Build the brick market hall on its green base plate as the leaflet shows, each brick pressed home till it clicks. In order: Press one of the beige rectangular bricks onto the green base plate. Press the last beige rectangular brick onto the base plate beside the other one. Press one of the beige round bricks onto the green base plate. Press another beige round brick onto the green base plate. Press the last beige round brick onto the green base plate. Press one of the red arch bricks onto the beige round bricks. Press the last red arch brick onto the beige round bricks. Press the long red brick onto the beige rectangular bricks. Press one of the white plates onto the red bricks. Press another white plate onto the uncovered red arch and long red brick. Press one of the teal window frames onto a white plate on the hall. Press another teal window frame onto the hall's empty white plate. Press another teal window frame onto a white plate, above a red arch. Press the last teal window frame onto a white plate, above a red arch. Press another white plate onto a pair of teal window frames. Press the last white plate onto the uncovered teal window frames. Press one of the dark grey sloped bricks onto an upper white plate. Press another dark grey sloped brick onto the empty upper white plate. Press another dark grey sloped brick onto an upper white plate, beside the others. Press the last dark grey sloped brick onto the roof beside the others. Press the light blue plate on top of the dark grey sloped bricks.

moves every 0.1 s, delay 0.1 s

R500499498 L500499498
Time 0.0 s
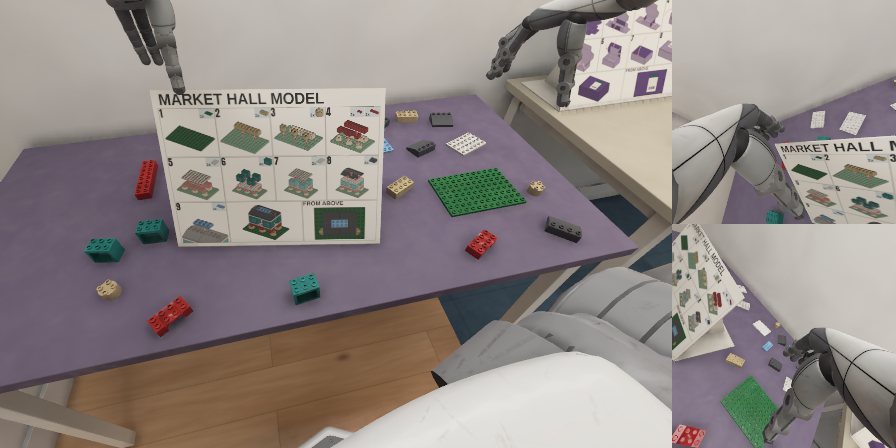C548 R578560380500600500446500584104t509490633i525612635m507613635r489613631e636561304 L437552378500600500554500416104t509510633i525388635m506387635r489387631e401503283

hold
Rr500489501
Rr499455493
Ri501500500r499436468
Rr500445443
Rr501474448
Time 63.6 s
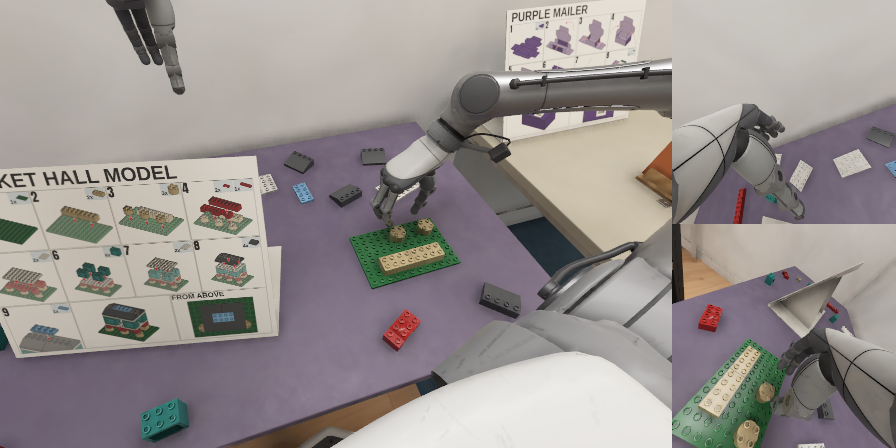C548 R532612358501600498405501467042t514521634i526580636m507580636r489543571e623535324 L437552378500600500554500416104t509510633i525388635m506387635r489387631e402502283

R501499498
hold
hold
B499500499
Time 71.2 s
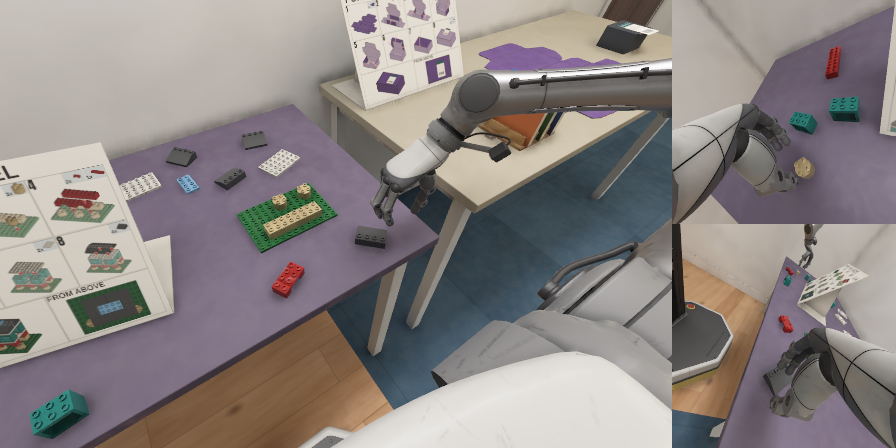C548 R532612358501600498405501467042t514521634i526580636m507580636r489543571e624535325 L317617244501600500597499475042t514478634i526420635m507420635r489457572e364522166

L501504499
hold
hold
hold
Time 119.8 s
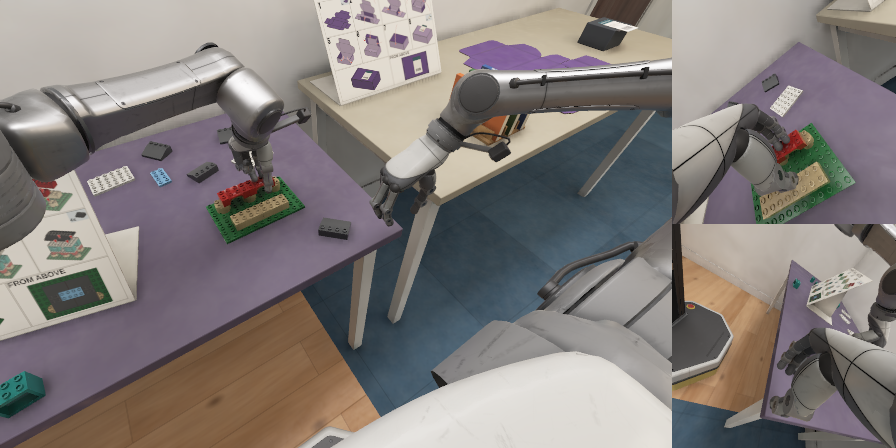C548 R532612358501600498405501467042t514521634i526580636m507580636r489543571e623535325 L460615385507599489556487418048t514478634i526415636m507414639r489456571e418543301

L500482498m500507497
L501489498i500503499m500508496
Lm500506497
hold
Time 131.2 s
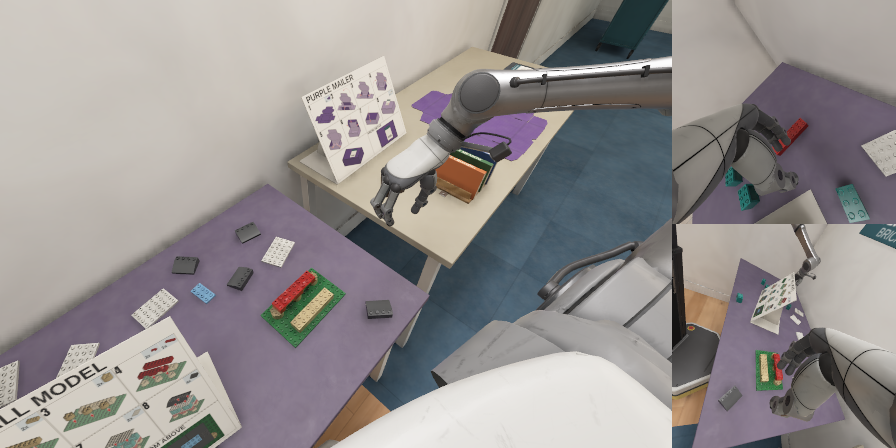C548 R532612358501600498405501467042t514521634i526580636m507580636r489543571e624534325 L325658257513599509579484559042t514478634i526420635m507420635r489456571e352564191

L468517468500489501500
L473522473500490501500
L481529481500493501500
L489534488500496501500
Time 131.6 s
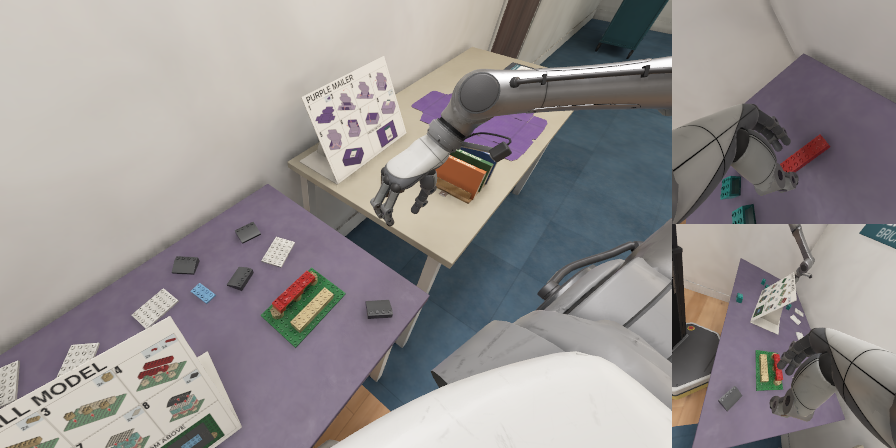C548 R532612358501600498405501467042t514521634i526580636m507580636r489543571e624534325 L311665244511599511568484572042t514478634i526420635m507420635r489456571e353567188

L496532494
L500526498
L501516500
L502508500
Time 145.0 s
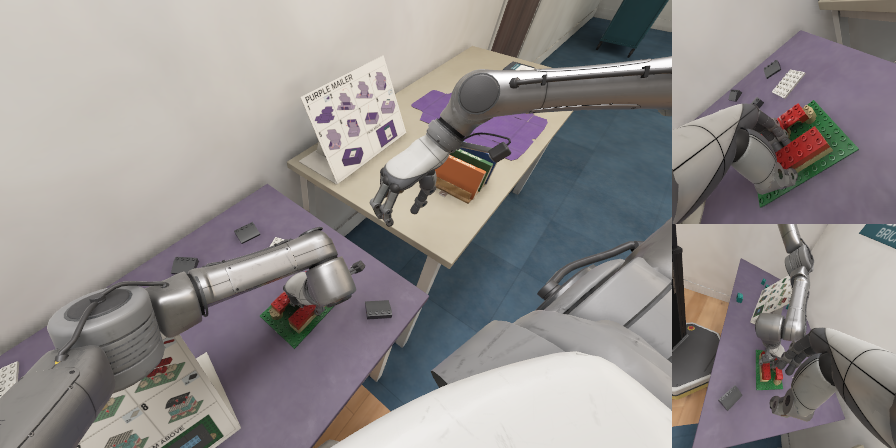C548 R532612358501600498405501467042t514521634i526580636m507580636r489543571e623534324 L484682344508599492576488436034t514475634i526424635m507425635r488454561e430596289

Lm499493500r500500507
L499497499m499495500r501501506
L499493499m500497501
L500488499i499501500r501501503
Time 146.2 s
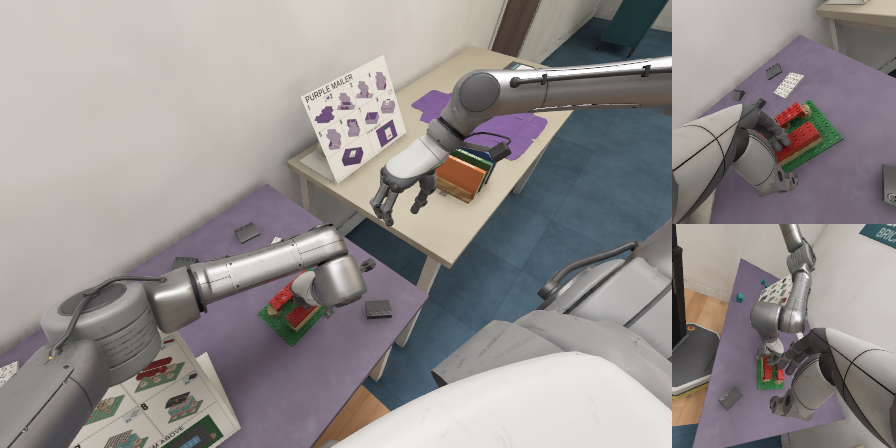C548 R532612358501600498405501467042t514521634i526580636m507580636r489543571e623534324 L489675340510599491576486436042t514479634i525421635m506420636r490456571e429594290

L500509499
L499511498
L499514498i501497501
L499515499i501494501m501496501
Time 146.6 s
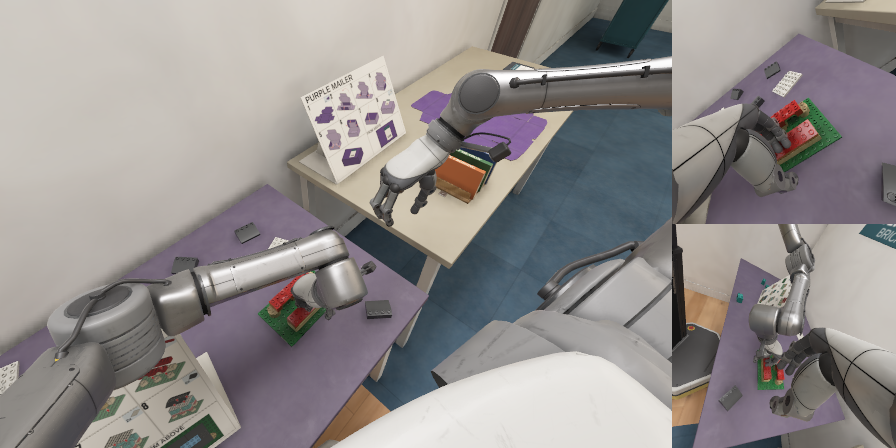C548 R532612358501600498405501467042t514521634i526580636m507580636r489543571e623534325 L489677341510599492576487436038t514479634i525426634m506424634r490456571e430596291

L499516498i501491502m501495502
L500516497i502488503m501493503
Li502486504m501491504
L501515497498500498500i502484504m501490504
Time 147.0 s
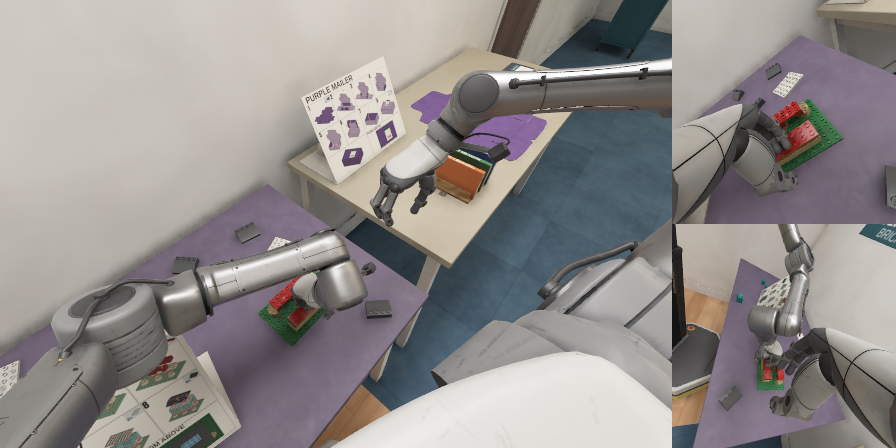C548 R532612358501600498405501467042t514521634i526580636m507580636r489543571e623535326 L489678342508599493576489436035t514479634i525429632m506426632r490456571e431596291

Li502483504m501489505
Li502481504m501488505
Li503480504m502488505
Li503480504m502488505
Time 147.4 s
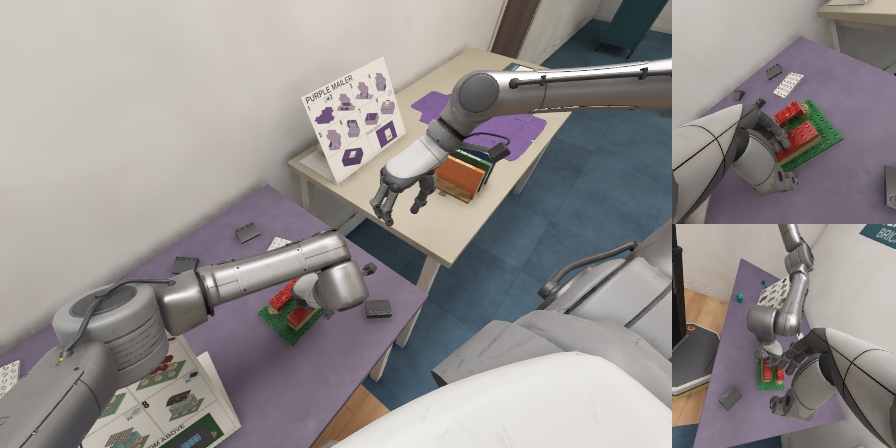C548 R532612359501600498405501467042t514521634i526580636m507580636r489543571e623535326 L489678342508599494576490436038t514479634i525426633m506423633r490456571e432596292

Li503479504m502488505
Lm502488505
L499516498i503479503m502488505
L499501501500500500500t500499500
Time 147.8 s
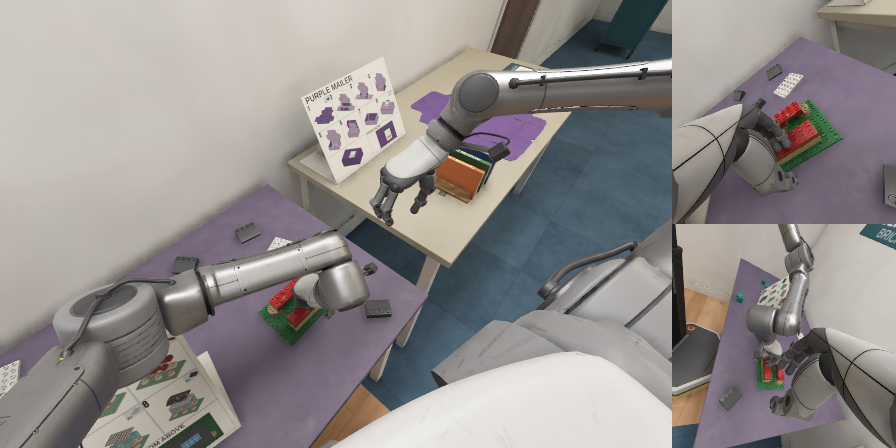C548 R532612359501600499405501467042t514521634i526580636m507580636r489543571e623536326 L490677342508600494576490436039t514479634i525425635m507421635r490456571e432596292

Li504479501
Li502487500
Li500503499m501495501
Li499506499m500496501
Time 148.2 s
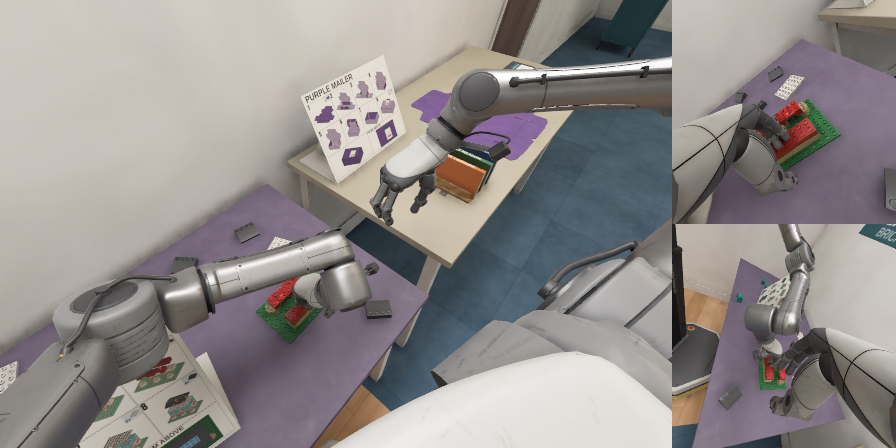C548 R532612358501600498405501467042t514521634i526580636m507580636r489543571e623535324 L490676341506600495577492436049t514478634i527409637m508416637r490456571e432594291

Li499508499m500498501
R500500499 Li499508499
Lt499503500i499504499m500496501
L500503498t499506500i499500499m499492500
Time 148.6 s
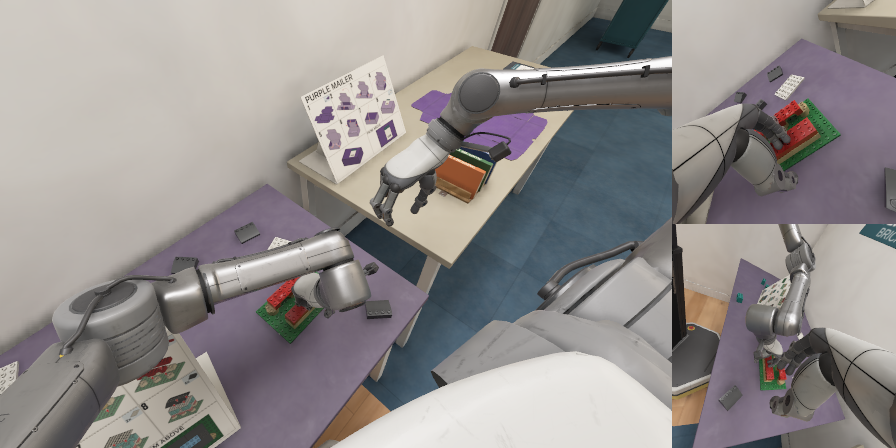C548 R532612358501600498405501467042t514521634i526580636m507580636r489543571e623534324 L489676341507600495576491436046t514478634i527415636m508417637r490456571e432594291

Lt499506500i499499499
L500502498m499491500
L499501498i499500500
L498500500499500499500i499501500
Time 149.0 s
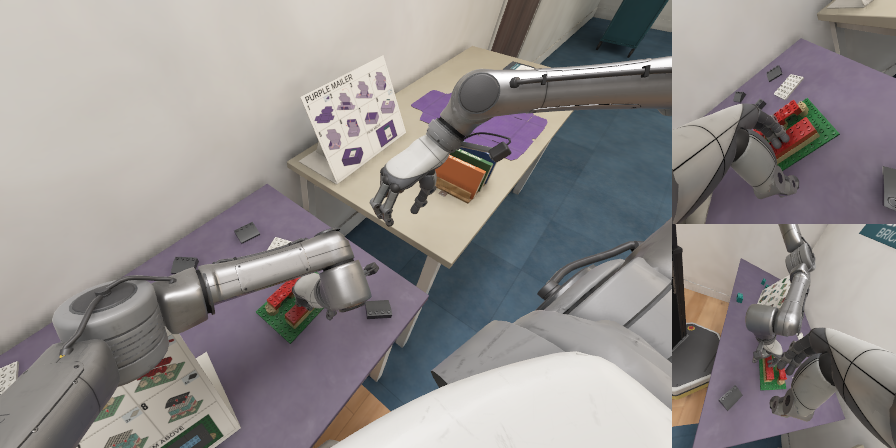C548 R532612358501600498405501467042t514521634i526580636m507580636r489543571e623534324 L490677341507600494576491436054t513483634i526413635m507413635r490456571e432595291

L496499502499500498500t500499500
L494499505498500498500t501496500i500503500m500503500
L492498509498500497500t501495500i501504500m501505500
L492497510498500497500i501504500m501505500
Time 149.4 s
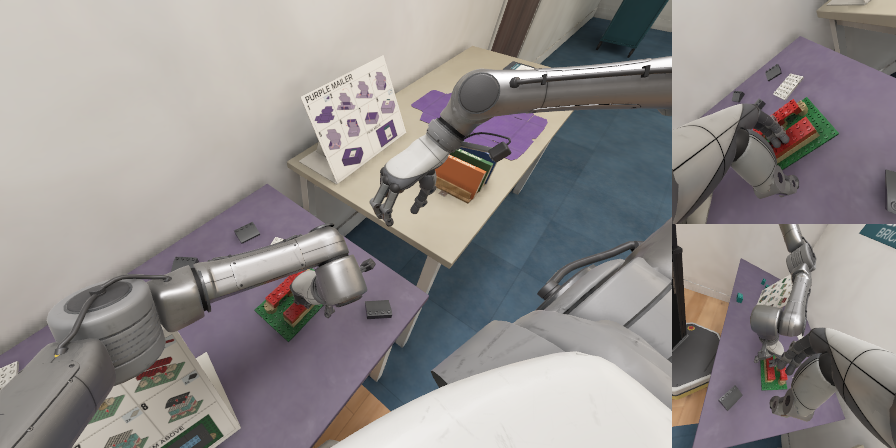C548 R532612358501600498405501467042t514521634i526580636m507580636r489543571e623534324 L488676342509599492576488436052t513482634i525415635m506413635r490456571e431594291

L493497507499500497500i500504500m500505500
L496500503i500500501m500501500
L499503500t500492499i499503500m500504499r500500499
L500506499500500500500t500500501i500501500m500502500r499500500
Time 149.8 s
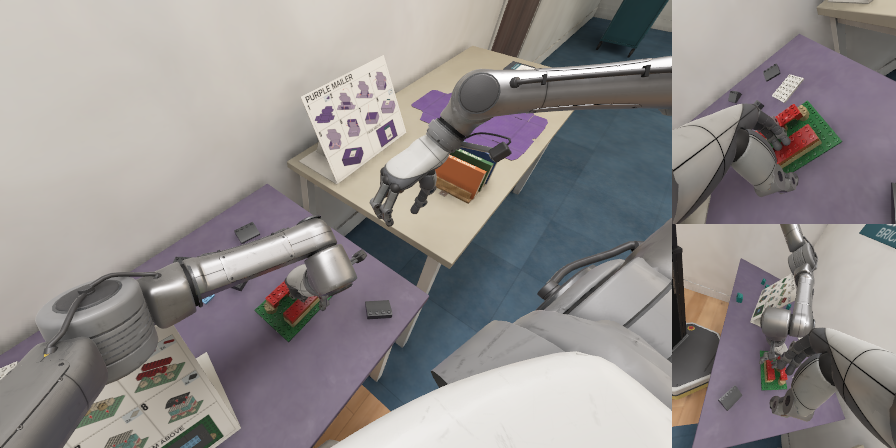C548 R532612358501600498405501467042t514521634i526580636m507580636r489543571e623534324 L486676345512599491576484436044t514479634i525420635m507418635r490456571e429593291

L500511498t500497500i500503500m500503500
L500513499t499503500i501499500m500499501r500500501
L500516498i501496501
L500517497i501493501m500494504
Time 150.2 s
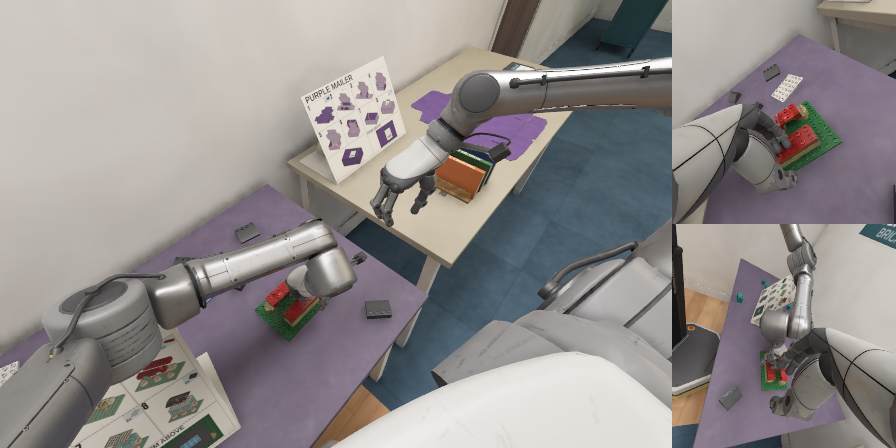C548 R532612358501600498405501467042t514521634i526580636m507580636r489543571e623535325 L486678347511599492576486436035t514477634i525426634m507425632r489456571e430594291

L501518497i501491502m500493506
L501518497i501489502m500492506
Li502489503m501491507
Li502487502m501490507
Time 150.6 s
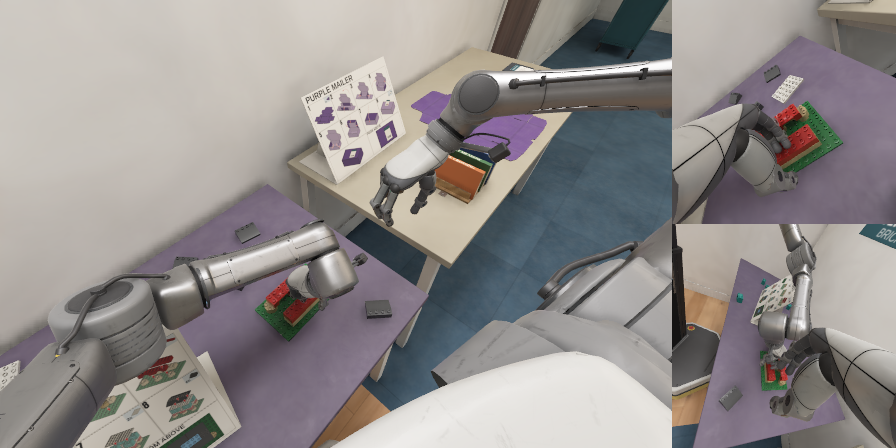C548 R532612358501600498405501467042t514521634i526580636m507580636r489543571e623535326 L486679348509599493576488436036t514478634i525426634m506425631r489456572e431594292

Li502486503m501489508
Li502485502m501488507
Li502485502m501488508
Li502485502m501487508
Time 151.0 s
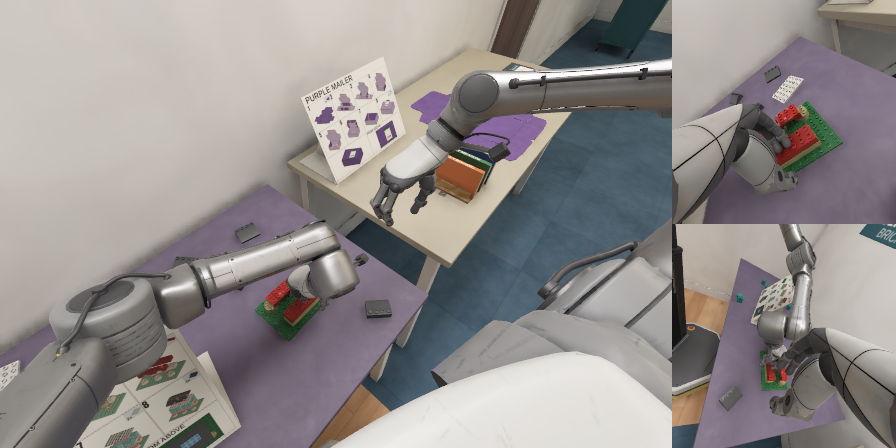C548 R532612359501600498405501467042t514521634i526580636m507580636r489543571e623536326 L486678348509599493576489436038t514478634i525424635m507424633r489456572e431594292

Li502485501m501487507
Li503485501
Rt500499501i500502500m500499499 Li503485501m501487506
Rt499492502i498510502m499487492 Li503484501m501487506
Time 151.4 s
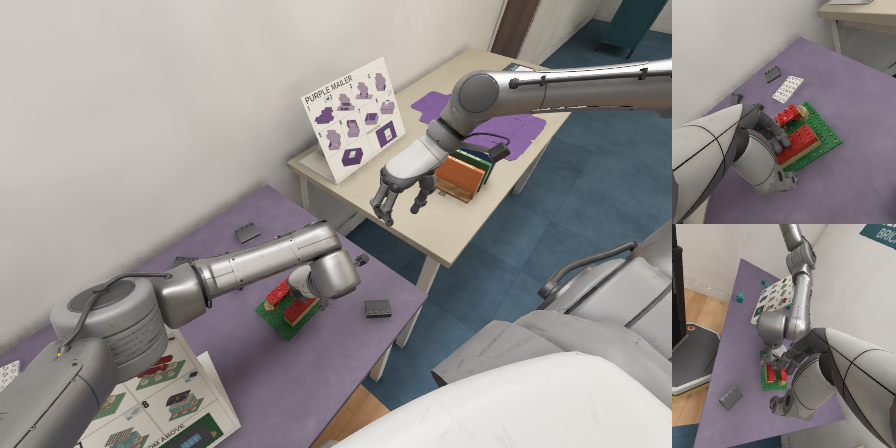C548 R532612359501600499405501467042t514521634i526580636m507580636r489543571e623536326 L486678348508599493576489436039t514478634i525422635m507423634r489456572e431594293

Rt497481502i496521502m498473475 Lm501486506
Rt496473499i495527499m499469455 Li503484501
Rt497476497i494521496m501480458 Li503484501
Ri494511496 Li503483501
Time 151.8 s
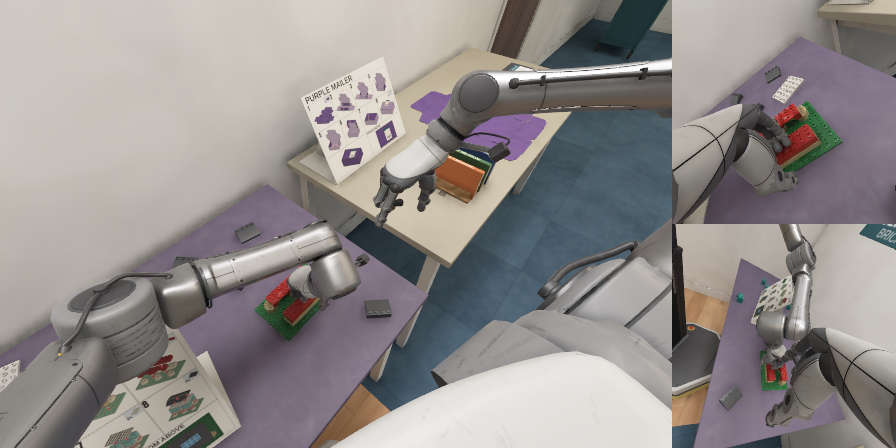C548 R532612359501600499405501467061t510500635i522605637m506549600r489543571e623536326 L486678348508599493576489436040t514478634i525422635m507423634r489456572e432594293

Rt499494499m500500488 Lm501486506
hold
Rm500501496
R497503503 L499518498i504483501m500486506
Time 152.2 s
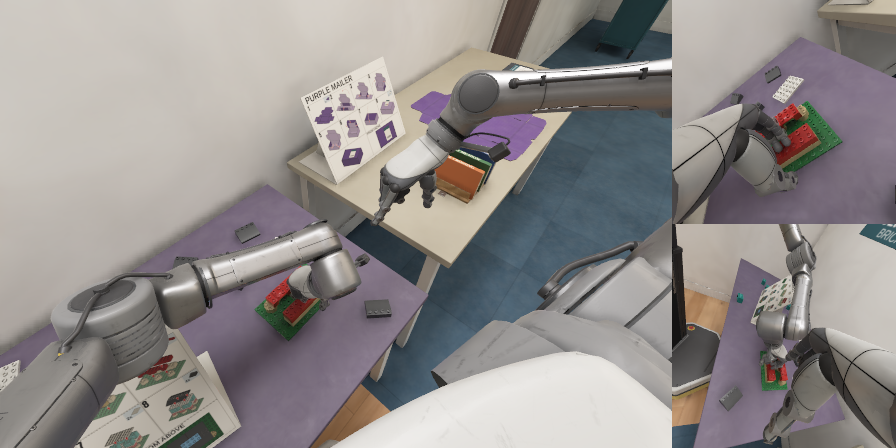C548 R532612359501600499405501467071t509490633i517607636m506547581r489543571e623536326 L486678347508599493576489436040t514478634i525421635m507422634r489456572e432594293

R493506505500501500500 L499516497
R486513508499504500500 L500513497m500486506
R478520511499506501500t500502500i500503499 L501509496i504484500e497509494
R470526514500507501500t501506501i500499500 L502503496e496507495
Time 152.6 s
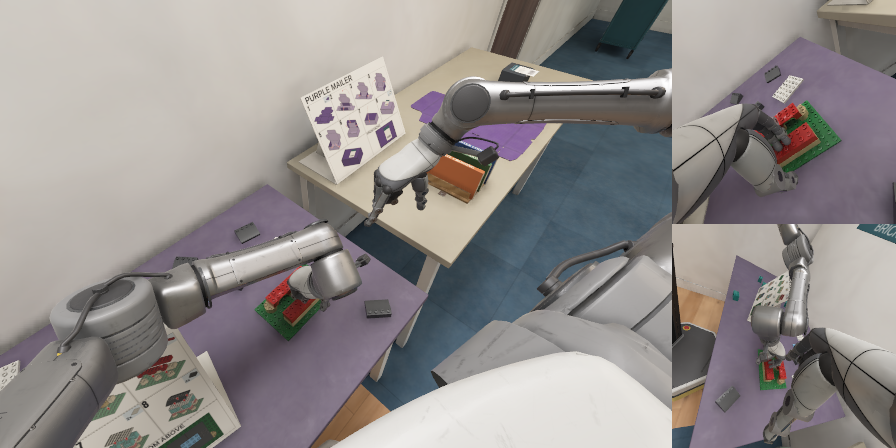C548 R528616361501600498404500471071t509490633i516607636m506547580r489543571e622543328 L487678347509599493576489436043t514478634i526418636m507419636r489456572e431594293

R465531516501508501500t502509501i500496500 L501497496
R462533516501509502500t502510500i500493499 L498489496i501493500m500493502
R462533515501509502500t502511500i500496499 L494481496499500498500i500498500m500497500
R463533515501509502500t502510498i500497498 L485476495500501499500i497509500m500507497
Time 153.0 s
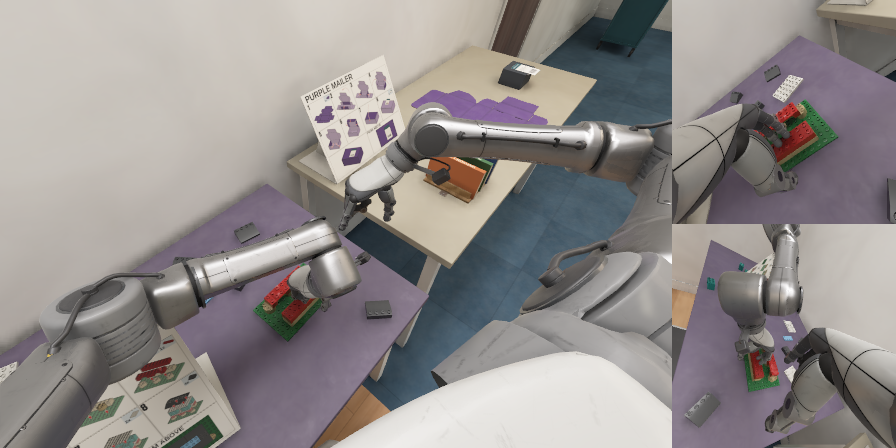C548 R513630367499600497402498482056t510501634i517599637m506547580r489543571e616565333 L487674344511599491576485436055t514478634i529406636m507409640r489456572e429594290

R463534515502509502500t502510495i500496499 L474477495500502500500i497513500m500510496
R463534515502510502500t503510491i500493496 L463482494500502500500i498512499m500509496
R462534516502510502500t503510490i500491493 L454485494500503501500i499507499m500505498e457489490
R463535517501509502500t502507494i500490490 L449487494500503501500
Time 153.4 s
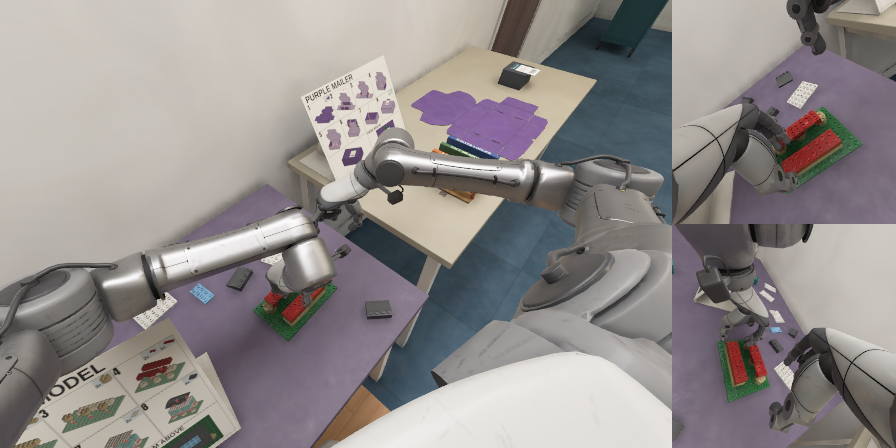C548 R497645374497600497400496496039t513514627i517592634m506547580r489543571e603584339 L475665342511599491574486434043t514478634i526419636m507419636r489456572e417588290

R463535517501509501500t501503497i500490491 L448488493500503501500
R464535516502510501500i499496495 L448488493501503501500
R464534516502510502500t500500499i500496498 L448487493501503501500
R464534516502510502500 L449487494500503501500e460485478
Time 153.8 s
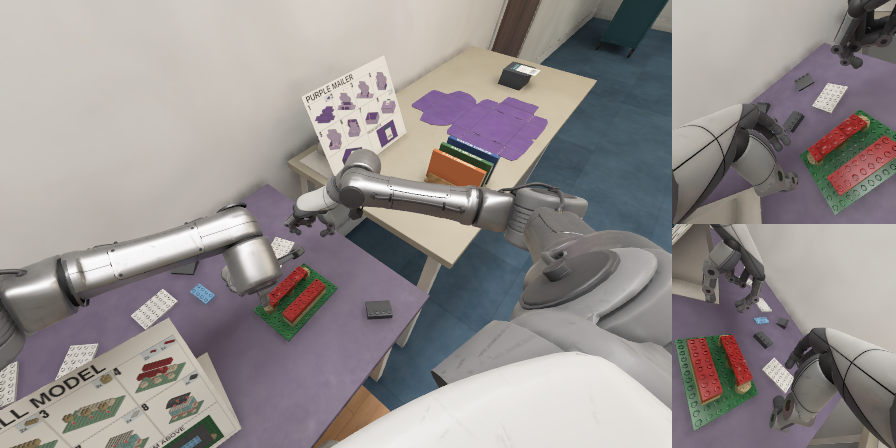C548 R482660382495600498401495509030t514519623i516582624m506547580r489543571e588600340 L453660340509599492571488430042t514478634i526420635m507420635r489456572e397581284

R463534517502510502500t500502500 L448487494500502501500e463486476
R465535516502509502500t500503500 L448488493501502501500e464484474
R468533515502509501500t500502501i501496499 L448487493501503501500e466482473
R475530511502509501500t500499500i500499500 L450487491501503501500e468483471
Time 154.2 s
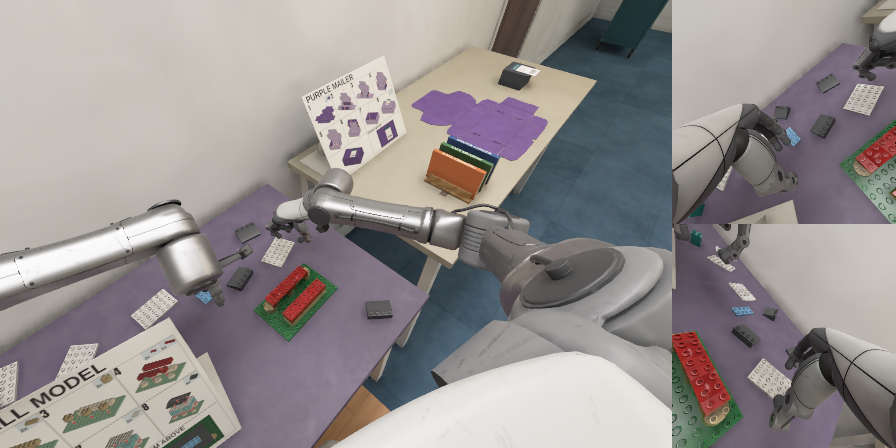C548 R466674389492600500403493522027t515521622i517580624m506547580r489543571e571612339 L431655338508599493568490428042t514478634i526420635m507420635r489456572e381574273

R482524507502508501500t500499500i500499500 L451487489501503501500
R491517504502506501500t500501499i499502500 L453487483501503501500
R498510501502504501500 L456487476501503501500
R501505499502503501500t500501500i500501500 L459487470501502501500
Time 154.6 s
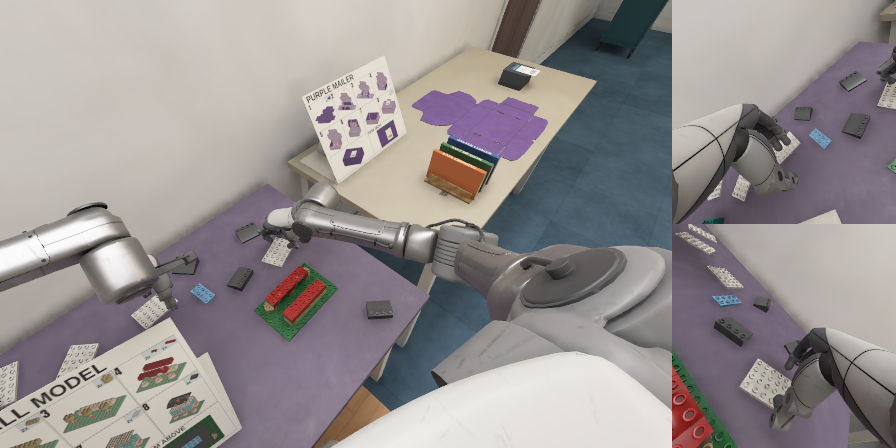C548 R459684392491600502405491531026t515521622i517579623m506547580r489543571e559618336 L410649332506600494565492424042t514478634i526420635m507420635r489456572e367566260

R501502499 L461487466501502501500
L462487463500503501500
R500500499500500500500 L462488463500503501500
L462488463501503500500
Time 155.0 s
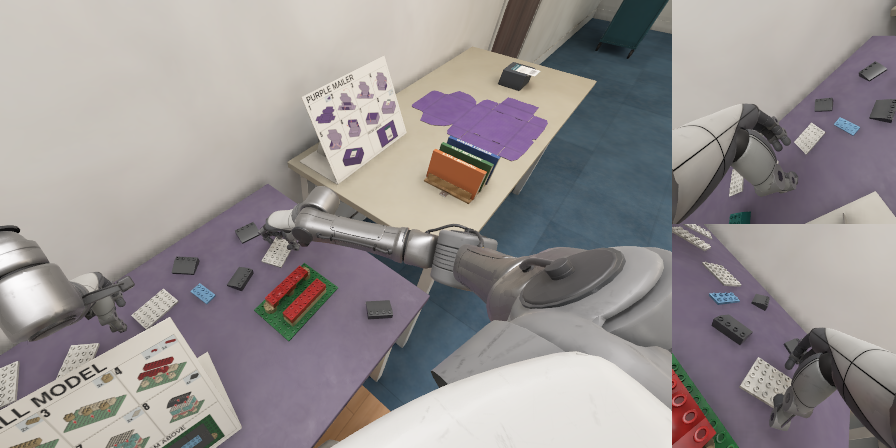C548 R459685393491600503406490533026t515521622i517580623m506547580r489543571e559620335 L393644318504600495562494422042t514478634i526420635m507420635r489456572e356557241

R501499500 L463487464501503500500
L463486464501503501500
R501499499 L463487463501503501500
L463488463500502501500
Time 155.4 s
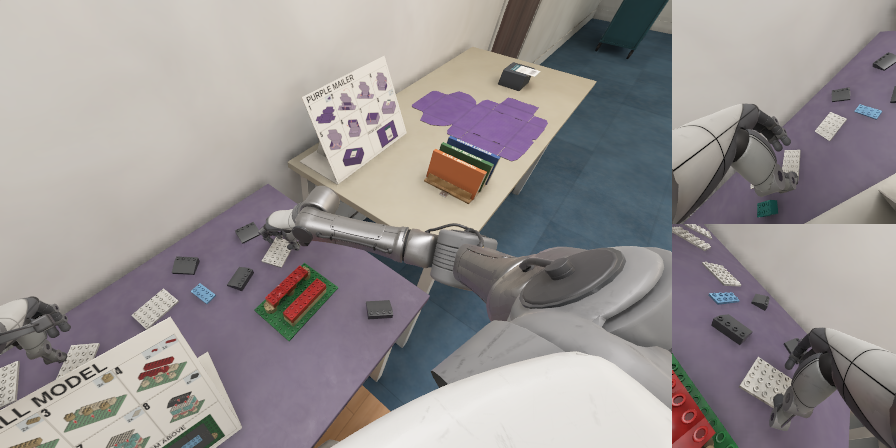C548 R460685393491600503406490533026t515521622i517580623m506547580r489543571e559620335 L376638303503600497558496419042t514478634i526420635m507420635r489456572e351548218

L463487463500502501500
L465488466501503500500
L470489471
L478491478501501501500
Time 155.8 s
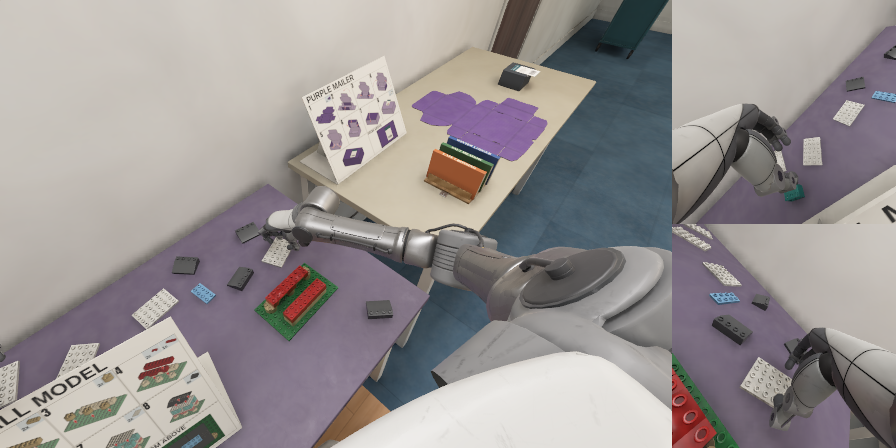C548 R460685393491600503406490533026t515521622i517580623m506547580r489543571e559620335 L361633288502600498555498416042t514478634i526420635m507420635r489456572e351539197

L486494486500501501500
L493497493500501500500
hold
L501499499
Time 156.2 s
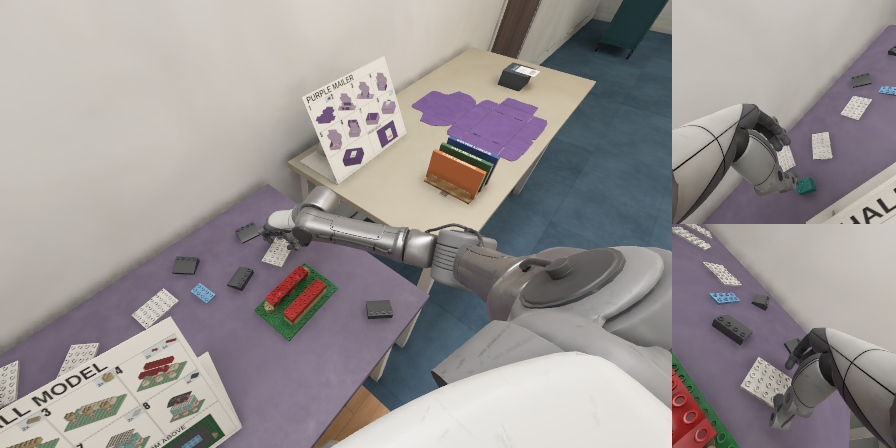C548 R460685393491600503406490533026t515521622i517580623m506547580r489543571e559620336 L355631283501600499554498416042t514478634i526420635m507420635r489456572e353535189

hold
L502499499
hold
hold
R502500500 L503500500
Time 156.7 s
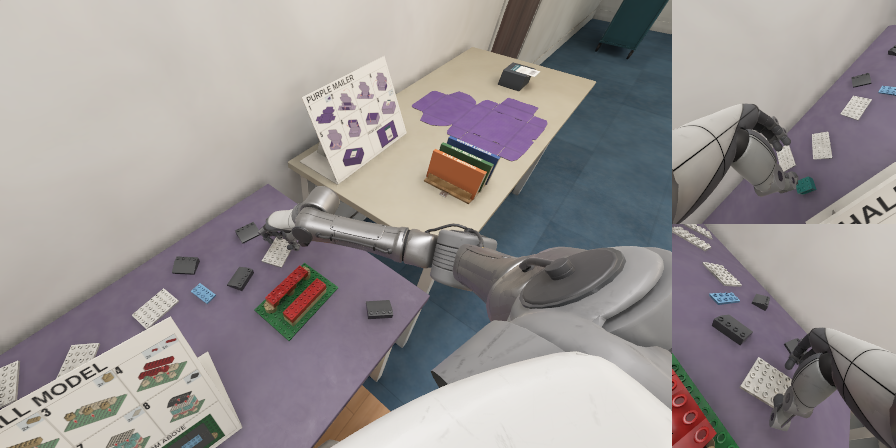C548 R460685393491600503406490533026t515521622i517580623m506547580r489543571e559620336 L355631283501600499554498416042t514478634i526420635m507420635r489456572e353535188

hold
R502499500 L503499500
hold
hold
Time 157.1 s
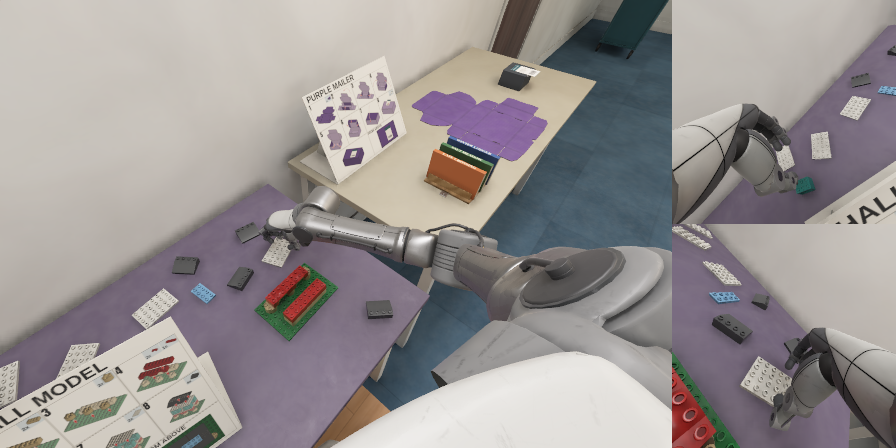C548 R460685393491600503406490533026t515521622i517580623m506547580r489543571e559620335 L356632283502600499554498416042t514478634i526420635m507420635r489456572e353535189

R501503499
R502507498
R502511498
R501513499
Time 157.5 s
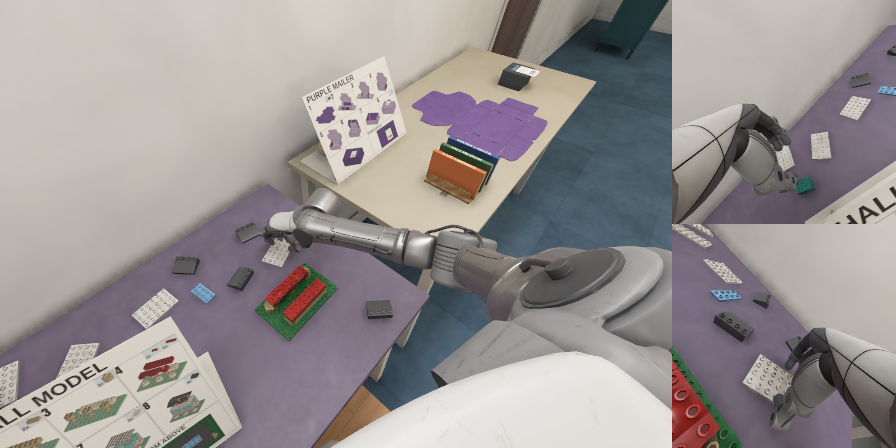C548 R460687393491600503406490533026t515521622i517580623m506547580r489543571e559620335 L356632283502600499554498416042t514478634i526420635m507420635r489456572e353535189

R501512499
R501509499
R501506500
R501503500
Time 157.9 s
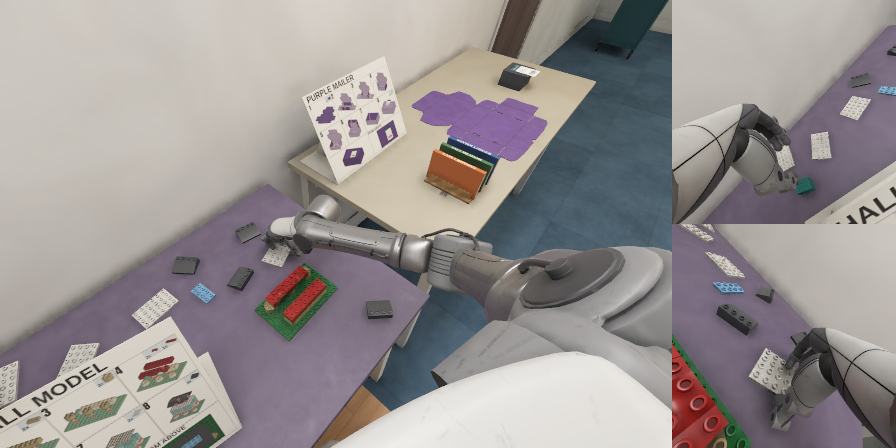C548 R460692393491600503406490533026t515521622i517580623m506547580r489543571e557621334 L356632283502600499554498416042t514478634i526420635m507420635r489456572e353535189

hold
R502501499500500499500
Rt500502500i500499501
Rt501505500i500496501
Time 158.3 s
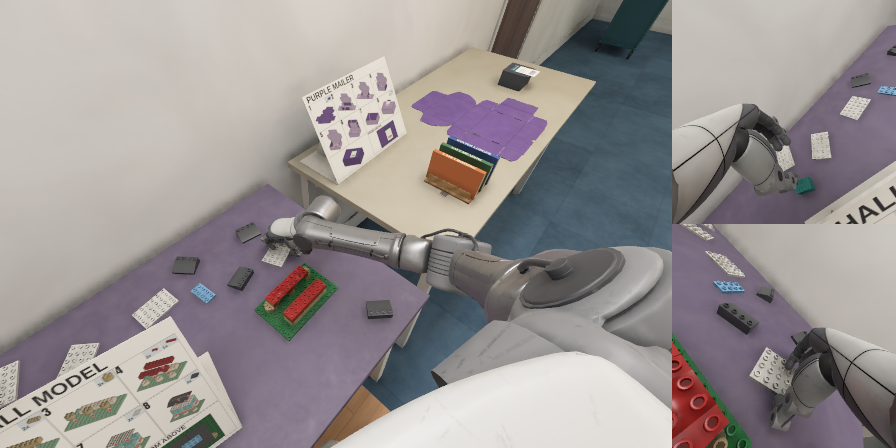C548 R460692393491600503406490533026t515521622i517580623m506547580r489543571e557621334 L355632283502600499554498416042t514478634i526420635m507420635r489456572e353535189

hold
Rt501505500i501495500
Rt500499500i501495500 L501499500
Rt500499500i501495500
Rt500504499i500496499
Rt501510498i501492497m501500497r500500497
R502502499t501514497i502489496
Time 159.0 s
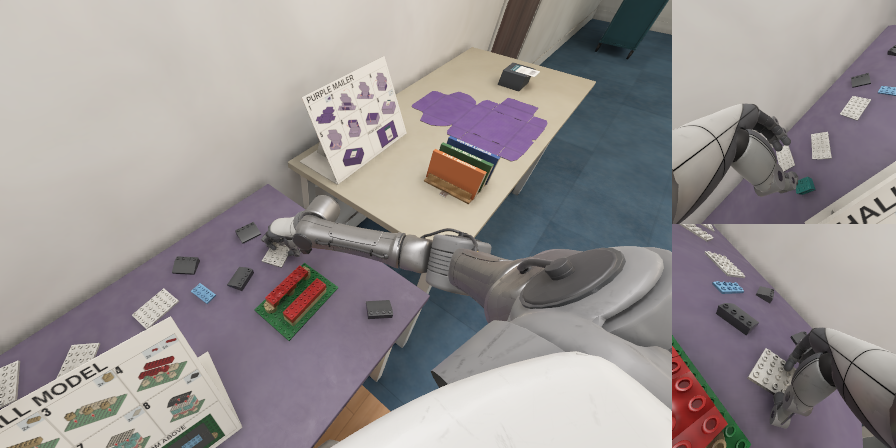C548 R460692393491600503406490533022t515524622i517576624m506547580r489543571e557621334 L355632283502600499554498416042t514478634i526420635m507420635r489456572e353535189

Rt501513497i502488496m500500496r500500497
Rt501513497m500500497r500500497
R501501500t501513497m500500497r500500497
R501499500t501513497m500500497r500500497
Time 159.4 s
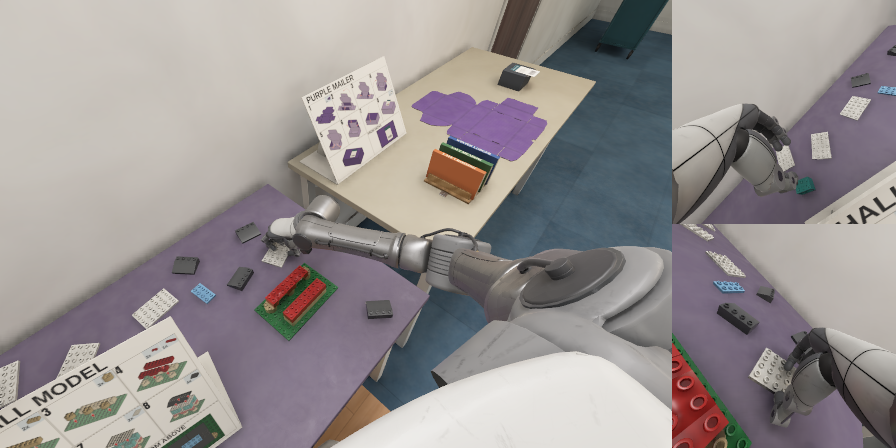C548 R460692393491600503406491533021t515525622i518576623m507547576r489543568e557621334 L355632283501600499554498416042t514478634i526420635m507420635r489456572e353535189

R502495499t501513497m500500497r500501497
R502490498t501511497i501490497m500500497r500501497
R503484493500497500500t501507498i501494498m500500497r500501497
R504480487500493500500t500505499i500495499m500500497
